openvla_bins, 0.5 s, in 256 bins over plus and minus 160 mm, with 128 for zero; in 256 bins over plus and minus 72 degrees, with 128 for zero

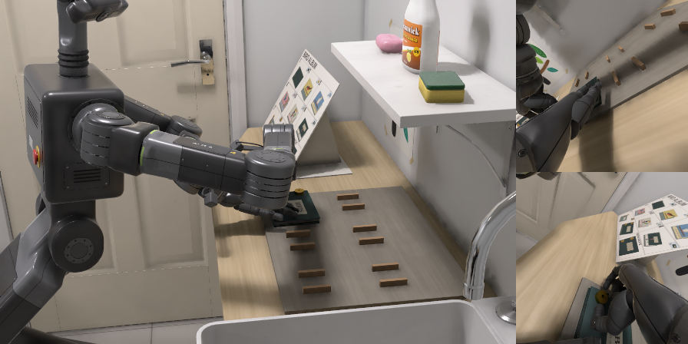R 45 60 1757, 4 92 40, 4 -40 92, 18, tips 17 24 106, 17 70 108, 7 44 72, -10 40 63, -22 40 56. L 0 147 1650, 25 87 43, -94 32 -11, 29, tips 56 -104 74, 27 -144 97, 4 -153 102, -18 -145 97, -40 -123 85. Base. Camera 1560, -3 -92 -40

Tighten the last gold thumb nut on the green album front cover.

127 128 130 125 49 93 47 128 128 128 128 128 128 128 128 129 128 128 130 128 128 129 128 128 128 128 128 128 39 128 128 128 128 128 128 128 128 127 128 128 128 128 128 128 128 128 128
